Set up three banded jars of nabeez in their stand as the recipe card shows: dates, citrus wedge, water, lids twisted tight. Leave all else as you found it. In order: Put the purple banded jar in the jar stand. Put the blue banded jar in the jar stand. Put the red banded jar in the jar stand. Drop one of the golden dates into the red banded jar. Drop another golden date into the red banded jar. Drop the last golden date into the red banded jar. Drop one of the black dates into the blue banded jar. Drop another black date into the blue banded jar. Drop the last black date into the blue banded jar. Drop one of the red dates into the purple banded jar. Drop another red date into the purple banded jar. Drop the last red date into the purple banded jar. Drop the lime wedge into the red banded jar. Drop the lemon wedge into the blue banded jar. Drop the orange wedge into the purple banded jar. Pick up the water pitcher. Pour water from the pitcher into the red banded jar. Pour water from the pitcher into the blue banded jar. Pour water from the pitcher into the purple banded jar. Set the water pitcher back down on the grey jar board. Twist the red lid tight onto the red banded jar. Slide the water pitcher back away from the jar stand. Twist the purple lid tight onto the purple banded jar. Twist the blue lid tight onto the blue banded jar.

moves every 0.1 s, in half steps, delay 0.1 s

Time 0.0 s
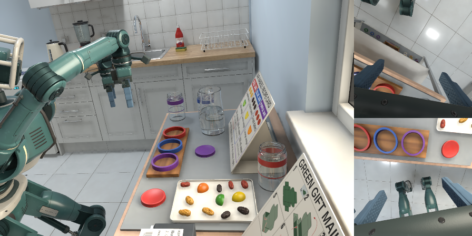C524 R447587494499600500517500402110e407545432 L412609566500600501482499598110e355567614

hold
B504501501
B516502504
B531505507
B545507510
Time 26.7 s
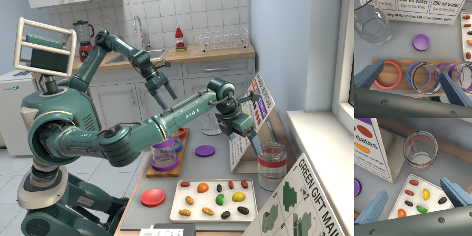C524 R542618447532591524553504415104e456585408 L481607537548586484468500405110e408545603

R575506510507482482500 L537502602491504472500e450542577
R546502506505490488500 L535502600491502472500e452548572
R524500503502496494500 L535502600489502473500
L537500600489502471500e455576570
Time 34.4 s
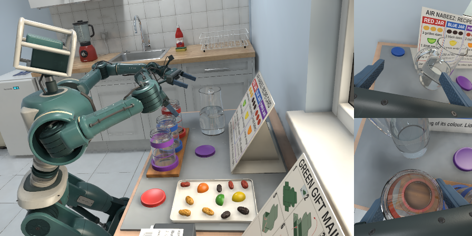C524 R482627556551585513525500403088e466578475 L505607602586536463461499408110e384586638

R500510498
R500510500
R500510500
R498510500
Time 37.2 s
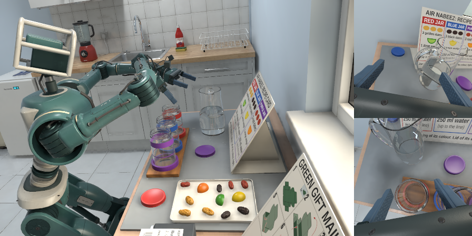C524 R482610549549586512522501403073e465571469 L505607602586536463461499408110e384586638

R505508396501514512462
R506514388501514514500e513512397
R506514388501512514500e505512396
R504514388501512514500e497512398
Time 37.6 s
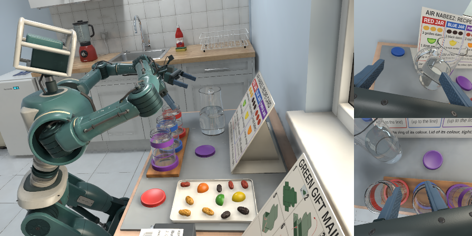C524 R483611529543590508514503401041e468573454 L505607602586536463461499408110e384587638

R504514388499514514500
R504514388499514514500
R504516388499514514500
R504514388501514512500
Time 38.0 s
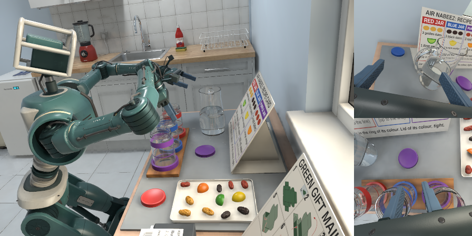C524 R484614506535594505504504400035e466576432 L505607602586536463461499408110e384587638

R504514388501514512500
R504516388499512514500
R505520390499512514500e450522414
R505528392499514514500e444522417
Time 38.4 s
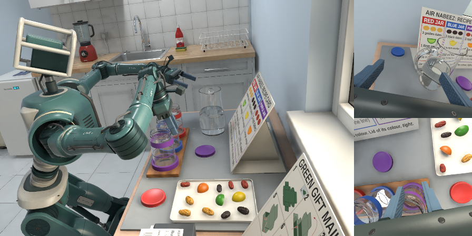C524 R485617482526597503494504400035e458582412 L505607602586536463461499408110e384587638

R505534394501514514500
R503542398501514514500
R503548400499514512500
R503554402499514512500
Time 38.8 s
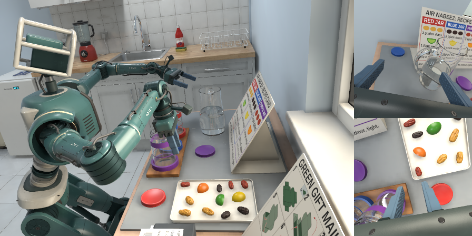C524 R485626457516599501483504402035e443590392 L505607602586536463461499408110e384586638

R505558404501514514500
R505560406501512514500
R503560406499512512500
R502554410498512510500
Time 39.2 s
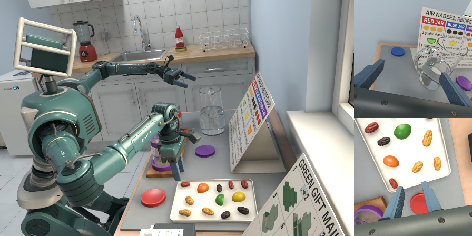C524 R486637440507600501475502403035e434594386 L505607602586536463461499408110e384586638

R502546422500512510500
R503536442500508508500
R502524466498506506500
R501510484
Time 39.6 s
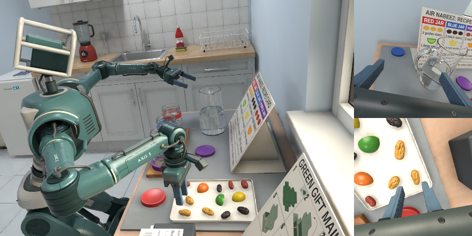C524 R486646425500600500468500405035e425596381 L505607602586536463461499408110e384586638

R500504494
hold
hold
hold
R502516502500498500500
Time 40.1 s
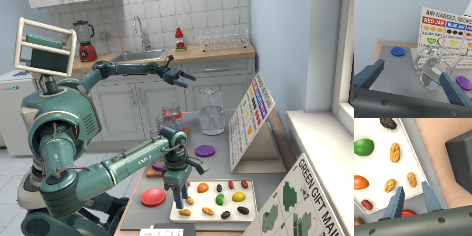C524 R486647423500600500467499406035e425596381 L505607602586536463461499408110e384586638

R502532502502498500500
R502540500502498500500
R502538500
R502524500500498500500
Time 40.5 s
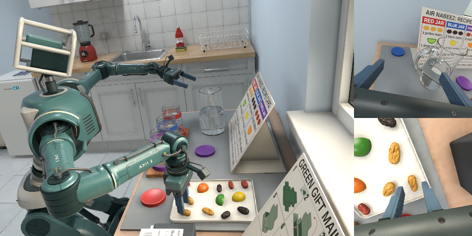C524 R487653423500600500468500405035e425597381 L505607602586536463461499408110e384586638

hold
hold
R500500500500500500497
hold
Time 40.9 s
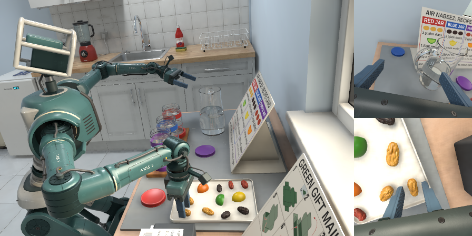C524 R487656423499600500469500405035e425598381 L505607602586536463461499408110e384586638

hold
R500500502500500500497
hold
R500500500500500500497
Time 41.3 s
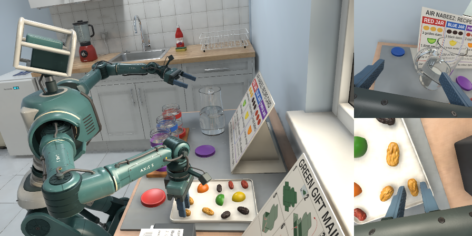C524 R487656424499600500469500405029e425598381 L505607602586536463461499408110e384586638

hold
hold
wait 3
R500504500
R500508500
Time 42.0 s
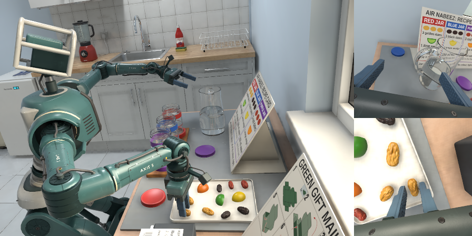C524 R487656424499600500468500405026e425598381 L505607602586536463461499408110e384586638

R500510500
R500508500
hold
R500502500
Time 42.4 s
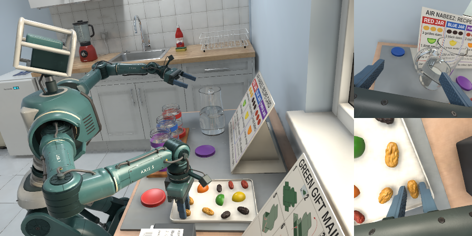C524 R487658423499600500468500405026e425598381 L505607602586536463461499408110e384586638

R500502500500500500497
hold
hold
R500500500500500500497
hold
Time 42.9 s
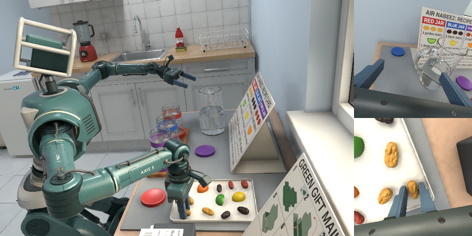C524 R487658423499600500468500405023e425598381 L505607602586536463461499408110e384586638

R500498500500500500497
hold
hold
hold
R500500500500500498497
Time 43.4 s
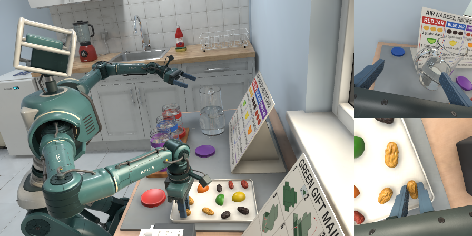C524 R487658423499600500468500405019e425598381 L505607602586536463461499408110e384586638

hold
R500500500500500500500
hold
R500498502
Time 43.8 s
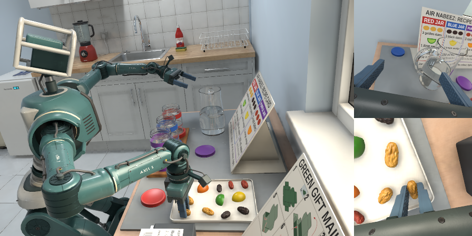C524 R487658423500600500468500405018e425598381 L505607602586536463461499408110e384586638

R500486500
R500466500
R500438500
R500414502
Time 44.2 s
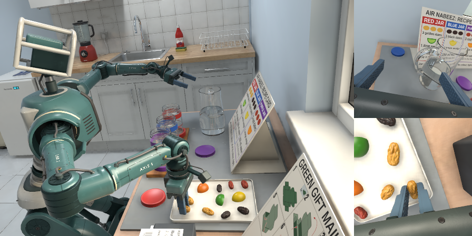C524 R487653424500600500468500405018e425597381 L505607602586536463461499408110e384586638

R500398506
R499394512
R498402534e531476516 Le498500500
R497416558500498500500
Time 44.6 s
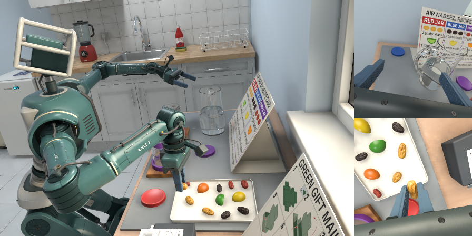C524 R487632426500600501468501405018e427595382 L505607602586536463461499408110e384586638

R494436580
R493458596500496502500
R493476604500496502500
R491486609500496500500
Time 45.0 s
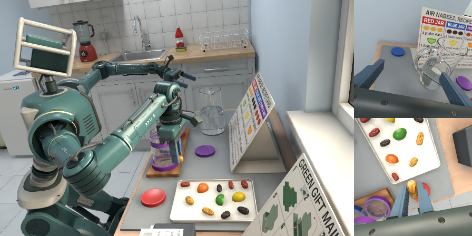C524 R486620443500600500471500404018e438590388 L505607602586536463461499408110e384586638

R491490611500496500500e559478555
R491488609500496500500e559474565
R491488609502496500500e555476569
R491488609502496500500e554480575
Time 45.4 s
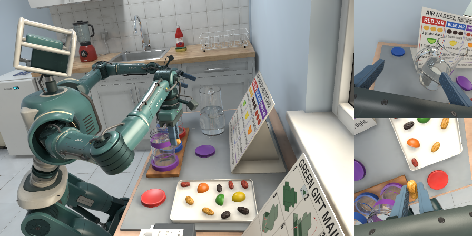C524 R484617469500600500474500404018e454584404 L505607602586536463461499408110e384586638

R491490609e546466580
R491490611500496500500e538458582
R493488608e534464588
R493486608502496500500e531472593
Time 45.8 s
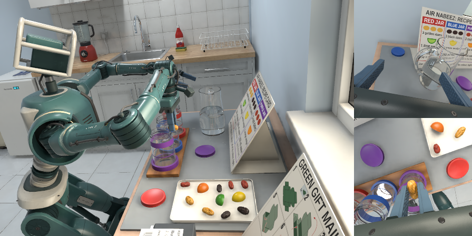C524 R482615489500600500476499403018e461579417 L505607602586536463461499408110e384586638

R493488608502496500500
R491488609502496500500
R491488609500496500500
R491488609500496500500
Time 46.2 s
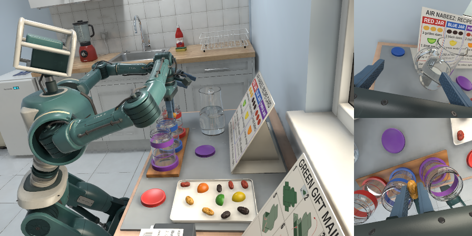C524 R481612512499600500478500402018e467574438 L505607602586536463461499408110e384586638

R491488609502496500500
R491488609502496498500
R491490609502496498500e481486607
R491494607500496500500e473490607
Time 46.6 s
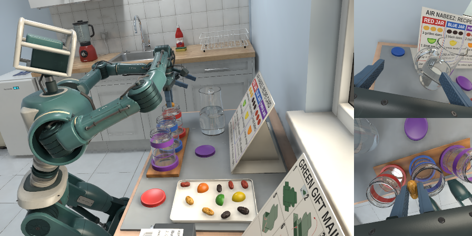C524 R479610535500600500481500402018e467572461 L505607602586536463461499408110e384586638

R495512594500496500500e473502595
R496536578
R498568548502496498500
R499590524
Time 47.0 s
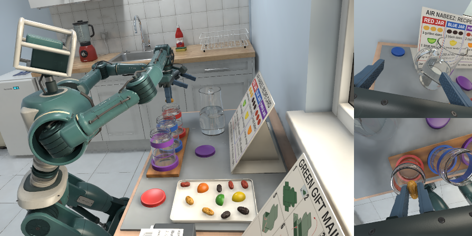C524 R478614554499600500483500401018e462572481 L505607602586536463461499408110e384586638

R500596506502496500500
R500588502500496500500
R500564500e508528496
R500540500e504514496
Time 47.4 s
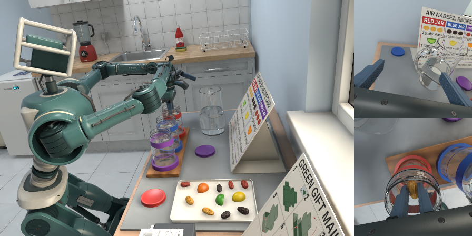C524 R478633555500600500486500401018e464582482 L505607602586536463461499408110e384586638

R502518500
R500506500
hold
hold
hold
